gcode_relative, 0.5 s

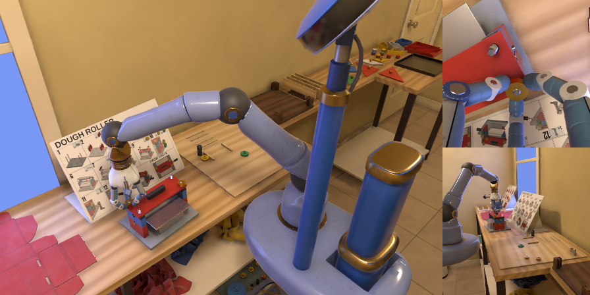R 406 430 128, 1 0 -100, 77 64 1, 19, tips 0 -17 145, 16 8 146, -16 9 146. Base. Camera -398 739 909, 62 -53 -58, -65 -76 -1

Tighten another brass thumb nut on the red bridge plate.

G91 G1 X-0.1 Y0.3 Z-0.3 A0.0 B0.2 C-29.2 S4.9
M100 (index) -0.9 2.0 -0.4
M100 (middle) 0.0 -1.2 -0.6
